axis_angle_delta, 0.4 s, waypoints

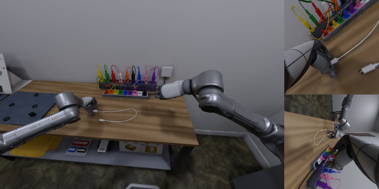R 549 -61 186, 70 25 -67, -34 94 0, 15, tips 15 29 134, 16 73 136, 7 47 80, -11 43 71. L 552 363 4, 0 0 -100, -100 3 0, 13, tips 16 -30 122, 18 -71 123, 7 -47 80, -11 -43 72. Base. Head 4 42. Camera 137 7 555, 74 5 -67, 7 -100 0

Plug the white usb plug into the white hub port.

right position: 0.0 0.0 0.0; rotation: 0.97 0.25 0.03 0.1; gripper: 1.5; thumb: 0.0 0.0 0.0; index: 0.0 -0.1 0.0; middle: 0.0 0.0 0.0; ring: 0.0 0.0 0.0
left position: 0.0 -0.1 -0.2; gripper: 0.7; thumb: 0.1 -0.4 0.0; index: 0.0 0.4 0.1; middle: 0.0 0.0 0.0; ring: 0.0 0.0 -0.1
base: 0.0 0.0 0.0
head: -0.1 0.0
